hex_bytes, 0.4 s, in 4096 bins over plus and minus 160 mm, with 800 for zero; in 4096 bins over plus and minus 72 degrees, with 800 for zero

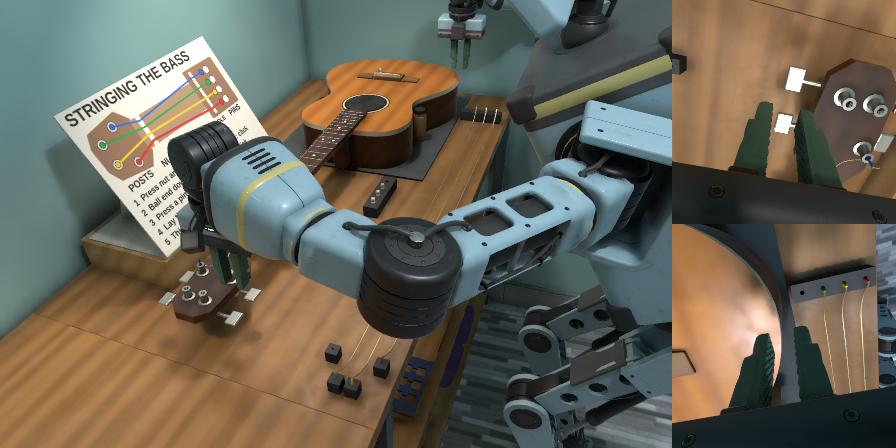R 287 525 1411, 2 100 3, 92 0 -40, 18. L -193 530 614, -1 100 1, -92 -1 40, 20. Base. Camera 676, -4 59 81, 100 8 0

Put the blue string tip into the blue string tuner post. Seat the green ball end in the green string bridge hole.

7FAA2BAA880E812801D6A9033FB913804813800D24800800800
